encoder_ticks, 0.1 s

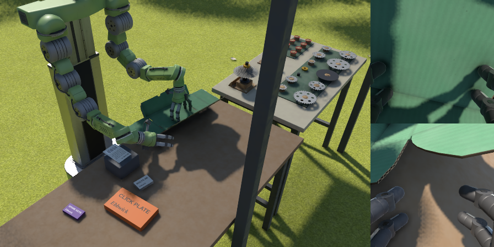R joints 5 13 28 60 87 -102 13, 627 -43 831, 28 80 -53, 88 2 48, 65, tips 19 -41 147, 18 40 147, -18 40 147, -18 -40 147. L joints 2 -15 64 63 49 -134 -35, 510 217 798, 11 1 -99, -13 99 0, 110, tips 17 62 146, 18 -63 145, -18 -59 147, -18 59 147. Torso joints 627. Base. Camera 1527 -985 2002, -49 60 -63, 77 64 1
2109,2192,2365,2731,3039,893,2197,65,19,-41,147,18,40,147,-18,40,147,-18,-40,147,2075,1878,2772,2766,2607,524,1646,110,17,62,146,18,-63,145,-18,-59,147,-18,59,147,627,0,0,2048

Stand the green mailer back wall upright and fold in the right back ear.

2101,2141,2384,2753,3073,898,2268,59,19,-37,147,18,37,147,-18,37,147,-18,-36,146,2075,1870,2752,2779,2590,547,1633,94,19,59,147,18,-59,147,-18,-58,147,-18,60,147,626,0,0,2048
